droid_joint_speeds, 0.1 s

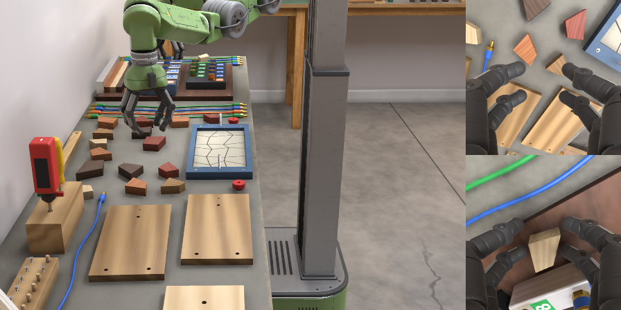R joints 34 -12 69 32 146 107 -41, 438 -438 41, 0 0 -100, -89 46 0, 41, tips 18 -29 146, 18 28 147, -18 28 147, -18 -29 146. L joints 55 17 48 42 51 -136 24, 379 625 164, 0 0 -100, -88 -47 0, 39, tips 18 27 147, 18 -27 147, -18 -27 147, -18 27 147. Torso joints 826. Base. Camera 179 1989 679, 0 -92 -40, -100 0 0

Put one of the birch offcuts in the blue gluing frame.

[0.00, 0.00, 0.00, 0.00, 0.00, 0.00, 0.00, 0.68, 0.000, 0.015, 0.000, 0.000, -0.019, 0.001, 0.000, -0.016, 0.000, 0.000, 0.010, 0.000, 0.00, 0.00, 0.00, 0.00, 0.00, 0.00, 0.00, 0.69, 0.000, 0.000, 0.000, 0.000, 0.000, 0.000, 0.000, 0.000, 0.000, 0.000, 0.000, 0.000, 0.000, 0.000, 0.000, 0.00]
